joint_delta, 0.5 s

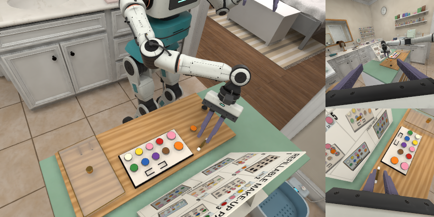R joints 77 25 -69 57 -133 103 104, 623 -339 71, 8 -42 -90, -98 -19 1, 26. L joints 4 50 38 125 -62 76 -29, 393 249 338, 49 -85 -19, -87 -49 -2, 128. Torso joints 365. Base. Camera 765 -779 706, -41 50 -76, 68 72 10

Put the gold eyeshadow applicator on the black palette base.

R503465496440491490525500 L501500500500501500500500 B500500500
